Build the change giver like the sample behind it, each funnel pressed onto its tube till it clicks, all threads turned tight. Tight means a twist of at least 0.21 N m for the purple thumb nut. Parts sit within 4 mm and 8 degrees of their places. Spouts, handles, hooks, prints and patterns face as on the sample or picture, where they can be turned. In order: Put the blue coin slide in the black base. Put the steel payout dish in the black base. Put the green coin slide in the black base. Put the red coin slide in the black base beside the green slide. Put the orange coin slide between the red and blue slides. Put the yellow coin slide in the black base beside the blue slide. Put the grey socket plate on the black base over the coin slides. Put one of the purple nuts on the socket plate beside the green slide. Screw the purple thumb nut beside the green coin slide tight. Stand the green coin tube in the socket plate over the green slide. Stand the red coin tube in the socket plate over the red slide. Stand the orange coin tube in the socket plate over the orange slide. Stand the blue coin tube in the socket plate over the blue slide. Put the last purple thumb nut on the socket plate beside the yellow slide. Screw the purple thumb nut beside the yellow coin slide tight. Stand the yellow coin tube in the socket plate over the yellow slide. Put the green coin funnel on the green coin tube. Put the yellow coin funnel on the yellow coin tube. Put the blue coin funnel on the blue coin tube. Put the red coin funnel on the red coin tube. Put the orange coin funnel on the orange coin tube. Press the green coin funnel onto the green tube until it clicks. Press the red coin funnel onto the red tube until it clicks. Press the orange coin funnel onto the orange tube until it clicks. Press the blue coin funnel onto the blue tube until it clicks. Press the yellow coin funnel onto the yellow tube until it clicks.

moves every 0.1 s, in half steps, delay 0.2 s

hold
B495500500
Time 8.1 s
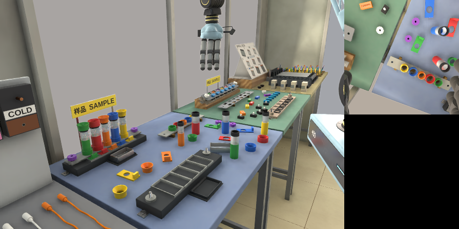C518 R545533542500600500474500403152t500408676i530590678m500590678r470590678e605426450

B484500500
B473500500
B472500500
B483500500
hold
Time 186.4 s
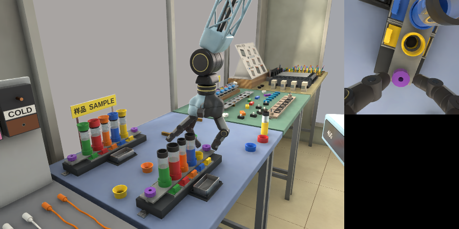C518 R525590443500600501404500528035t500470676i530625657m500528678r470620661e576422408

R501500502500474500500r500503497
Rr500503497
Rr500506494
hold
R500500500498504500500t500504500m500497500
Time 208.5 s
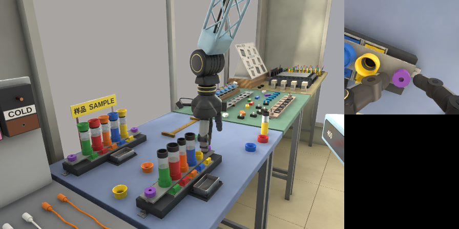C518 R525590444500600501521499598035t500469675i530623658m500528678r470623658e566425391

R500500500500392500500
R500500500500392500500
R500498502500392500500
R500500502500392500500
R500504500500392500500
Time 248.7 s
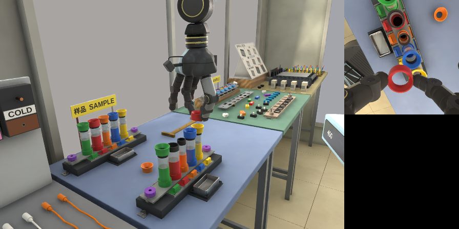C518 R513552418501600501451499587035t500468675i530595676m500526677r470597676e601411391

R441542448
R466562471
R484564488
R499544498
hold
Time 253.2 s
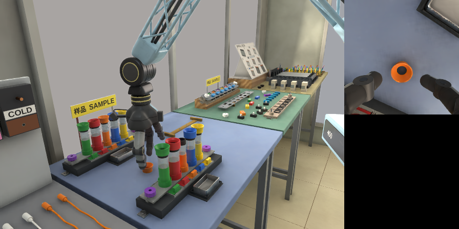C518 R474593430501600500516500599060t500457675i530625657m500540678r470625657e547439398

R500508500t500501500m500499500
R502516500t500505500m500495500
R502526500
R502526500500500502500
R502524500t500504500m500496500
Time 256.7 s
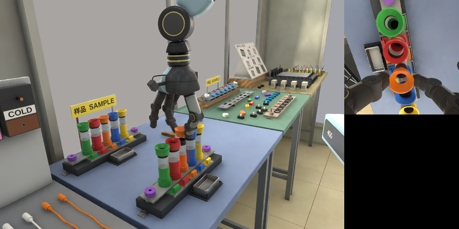C518 R503563414501600500436500577032t500470675i530594676m500526677r470594676e586416394

R498516500
R500520500
R500522500
R500516500
R500510500
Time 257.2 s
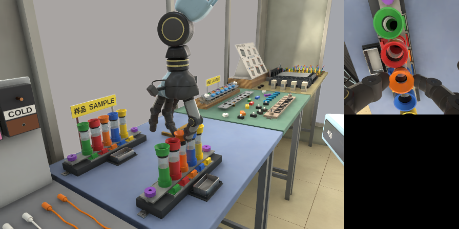C518 R502567414501600500436500577032t500470675i530594676m500526677r470594676e584416394

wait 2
R500500500t500505499m500492498
Rt500499500m500499500
Rm500501500
R500500500t500499500
Rt500499500m500501500
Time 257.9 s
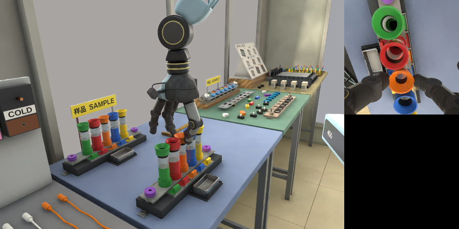C518 R502568414501600500436500577034t500469675i530594676m500527678r470594676e582417394

Rt500499500i500502499m500501500r500502499
Rt500495500i500504498m500505500r500504498
R500498500t500490500i500516491m500510500r500517491
R497482497500498500500t500488500i500520489m500512500r500520489
R492464490500496500500t500487500i500517490m500513500r500517490
R479452470500488500500i500515490m500510500r500515489
R464452448500480500500i500510492r500511492
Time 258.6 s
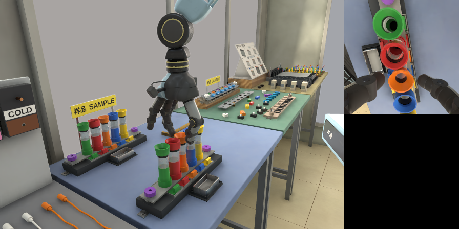C518 R502566413501600500436500577054t500460675i530611667m500538678r470611667e583417394

R451460434498474500500i500508493
R449474432498472501500i500505496r500504497
R460492447500478502500r500501499
R474506465500486500500
R488510483
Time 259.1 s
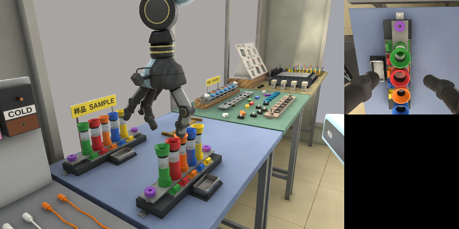C518 R491556400500600500422500563069t500452675i530624657m500545678r470624657e584416391

Rr500502498
R500500500500500502500
Rr500504496
hold
Rt500499501
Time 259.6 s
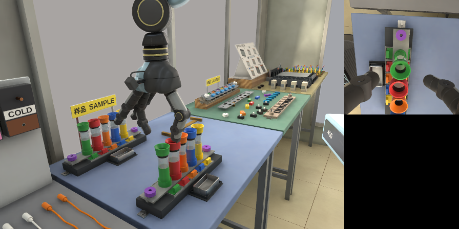C518 R489558396500600500420500560069t500452675i530625657m500545678r470622660e581417390

Rt500493503m500507502r500504496
Rt500479505m500521504
Rt500465502m500532502
Rt500462498m500537498r500503497
Rt500473497m500527497
Rm500515497
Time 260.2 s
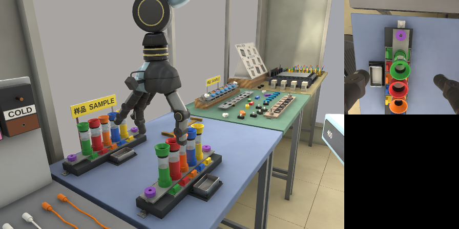C518 R489558396500600500420500560117t500429680i530625657m500570682r470622659e581417390

Rt500493498
Rt500497499
Rt500500499m500499500
Rt500505499m500495500
R500502500t500508499m500492500
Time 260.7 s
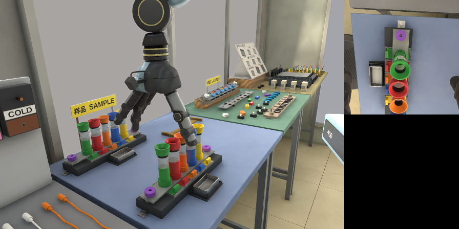C518 R489558396500600500420500560152t500408676i530625657m500590678r470621660e581417390

R500504500t500510499m500490499
R500504500t500510499m500490499
R500504500t500509500m500490500
R502504500t500508500m500489500
R502504500t500506500m500489500
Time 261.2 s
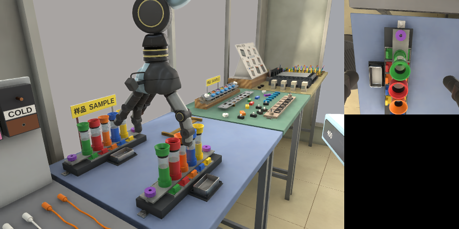C518 R489558396500600500420500560133t500420676i530625657m500577678r470621660e581417390

R500504500t500506500m500488500
R500504500t500507500m500489500
R500504500t500507500m500488500
R500504500t500508500m500488500
Rt500509500m500488500
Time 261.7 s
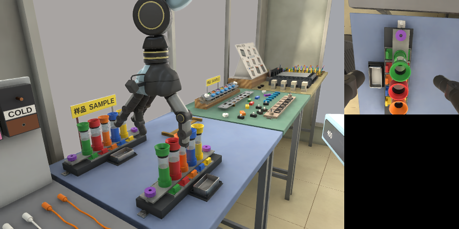C518 R489560396500600500420500560107t500430676i530625657m500561678r470621660e580418390

R500504500t500509499m500488495
R500504500t500509500m500488490
R500504500t500509500m500488486
R500504500t500510500m500490486
R500504500t500510499m500490491
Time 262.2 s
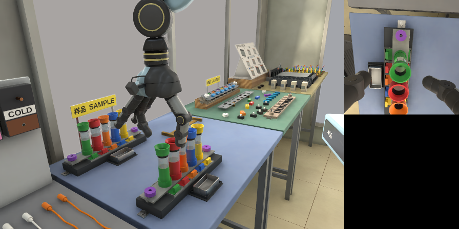C518 R489560396500600500420500560077t500441676i530625657m500541671r470621660e579418390

R500504500t500510496m500490496
R500504500t500510491m500490499
Rt500511486m500489500
R502504500t500511485m500489500
Rt500510489m500495500
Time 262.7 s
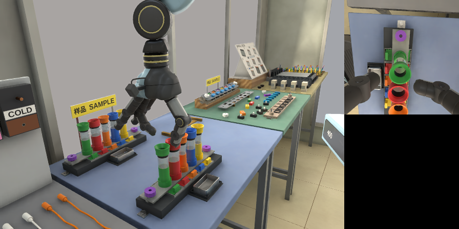C518 R489562396500600500420500560046t500456671i530625657m500526660r470621660e579418390

R500504502t500509495m500495500
Rt500507499m500497500
R500504500t500506501
R500504500t500506501
R500504500t500508500
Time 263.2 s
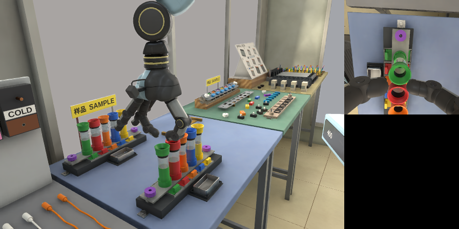C518 R489562397500600500420500560023t500470658i530625657m500517660r470621660e578418390

R500504500t500506500
Rt500506500
Rt500505500
Rt500505500
Rt500503498i500499501m500495498r500502498
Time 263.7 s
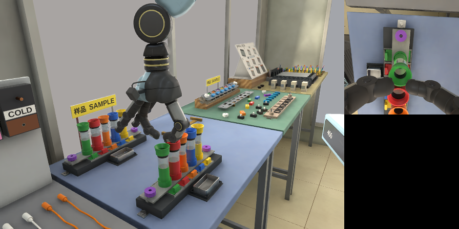C518 R489563396500600500420500560014t500478659i530625657m500516660r470621660e578419390

Rt500501499i500499500m500498500r500504497
R500506500t500504499m500495500
R500512500t500504500m500496500
Rt500504500i500503497m500495500
Rt500504500m500495500
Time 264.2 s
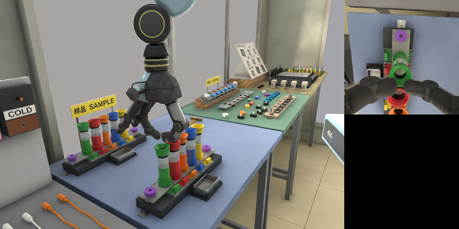C518 R489564396500600500420500560006t500482658i530620661m500512660r470623658e577419390

Rt500504500
R500500500t500504500
R500504500t500504500
R500514500t500500499m500498499
R500524500t500501499i500502498m500496498r500496504
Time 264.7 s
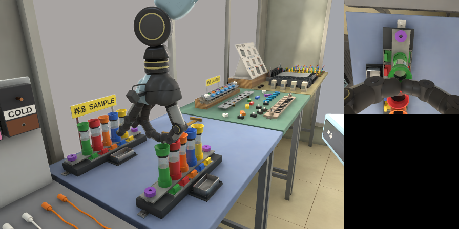C518 R489565396500600500420500560000t500487658i530620661m500508660r470625657e577419390

R500532500i500499500r500493506
R500534500t500502499i500499501r500493506
R502532500i500499500r500495504
R502538500t500508496m500487493r500496503
R500542500t500515492i500499500m500477486r500495504
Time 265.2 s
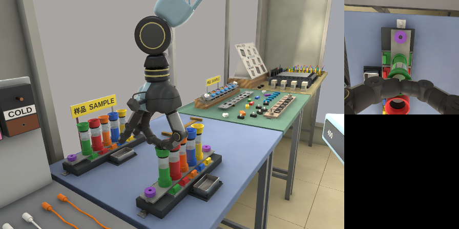C518 R489570396500600500420500560000t500487657i530616664m500506658r470619662e573421391

R502544500t500518490i500499501m500472481r500492506
R502542499i500498501m500473483r500492505
Rt500517492i500499501m500473484r500493505
Ri500498502r500494504
R502536499i500495503r500493504
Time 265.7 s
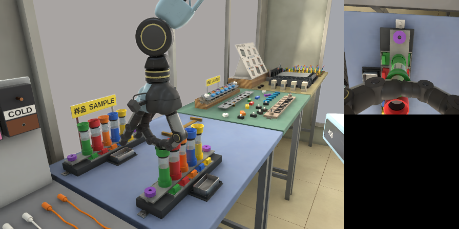C518 R489570397499600500420499560000t500489653i530611668m500505655r470609669e573421391

R502518499i500497502r500496502
R502494499r500497501
R502476499r500496502
R507466506m500473481r500495502
R528472536t500517489m500473480r500495503
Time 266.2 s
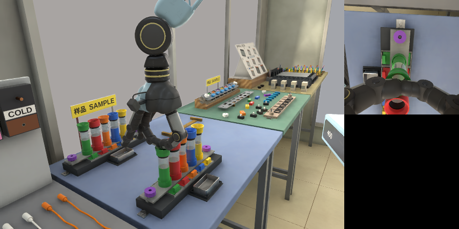C518 R489569397500600500420500560000t500489656i530604673m500505658r470603673e574421391

R547492561r500496502
R541512551r500496502
R517526521r500498500
R500534502r500499500
R498534500t500514491i500499501m500477484r500494502
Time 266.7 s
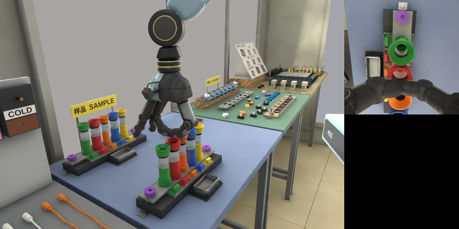C518 R496566405500600500420500560000t500489656i530605672m500505658r470597676e581418393

R500532500t500510493i500496502m500482488r500491504
R502538500t500515490i500499500m500475481r500493503
R502542500t500516490i500502499m500474481r500499500
R502542500t500516492i500500499m500474483r500504498
R502542500i500499501m500474485r500505498
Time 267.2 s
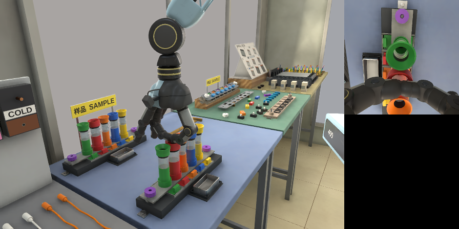C518 R496570405500600500420500560000t500489654i530602674m500505656r470588679e577419394

Rt500516493i500499500
Rt500498505i500522484m500502505r500533479
R502538500t500500505
R502518500r500527482
R502494500m500501506
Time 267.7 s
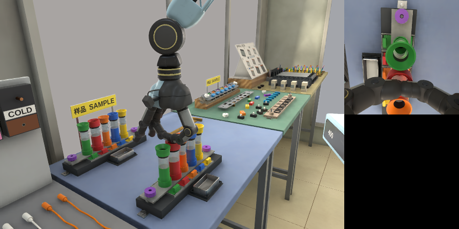C518 R496570405499600500420499560000t500489653i530605672m500505655r470598675e577419394

R502476500
R502466500t500503502
R500472500t500507496i500499501m500489493r500497503
R500488500t500515490i500495504m500478484r500493506
Rt500520485i500491507m500470475r500493506
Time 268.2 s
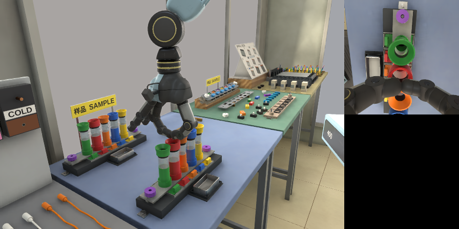C518 R496565405500600500420500560000t500488659i530624657m500508661r470625657e581418393

Rt500519487i500492507m500471477r500492506
R505500505i500492506m500471478r500492506
R522502534i500492506r500492506
R538504563t500516489i500492505m500474480r500492505
R534514554t500512491i500492505m500479485r500492505
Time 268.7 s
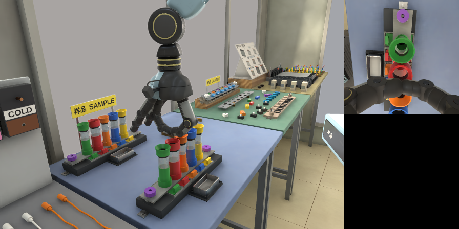C518 R497565406500600500420500560000t500491657i530614666m500507659r470614665e582417393

R515526522t500508494i500492505m500484489r500492505
R500534500t500504496i500492505m500490493r500492505
R499534498t500501498i500492505m500496497r500492505
R502530500t500497500i500491504m500502500r500491504
R502534500t500505497i500499500m500491495r500497501
